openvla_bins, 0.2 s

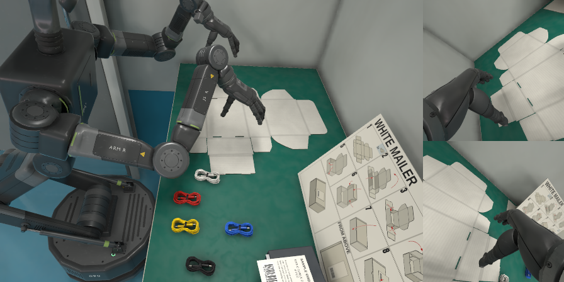R 97 -83 940, -5 75 66, 99 10 -4, 96, tips 15 -12 123, 21 106 124, 4 106 125, -13 107 122, -28 104 102. L 33 -334 1103, -4 70 71, -100 1 -7, 96, tips 15 12 123, 21 -106 124, 4 -106 125, -13 -107 122, -28 -104 102. Base. Camera 1533, 4 -70 -71

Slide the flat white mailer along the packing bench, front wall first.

127 129 127 128 128 128 255 128 128 128 128 128 128 128 128 128 128 128 128 128 128 128 127 128 126 128 128 128 255 128 128 128 128 128 128 128 128 128 128 128 128 128 128 128 111 93 134
